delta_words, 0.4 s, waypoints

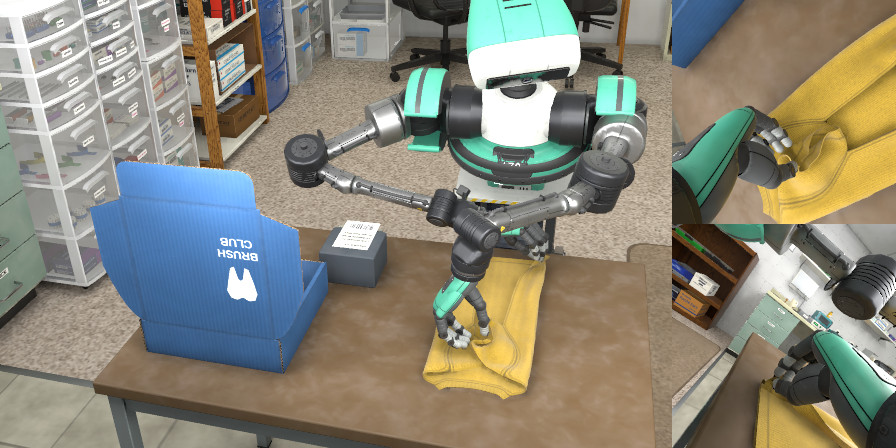R 377 889 1420, 57 80 -16, 77 -59 -23, 1, tips 15 39 124, 21 55 125, 4 55 125, -13 56 122, -28 58 110. L 203 881 1146, 45 88 -14, 84 -47 -26, 20, tips 15 -29 125, 21 -65 126, 4 -64 125, -13 -64 122, -27 -67 109. Base. Camera 926, -3 49 87, 100 5 0

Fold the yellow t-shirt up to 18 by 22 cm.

R right 16 up 17 near 7 tipaway 8 tipleft 27 open 3t500498500i500502500m500502500r500502500l501501500 L right 23 up 12 away 1 tipaway 8 tipleft 27 open 1t500500499i500500500m500500501l500500500 B500500500
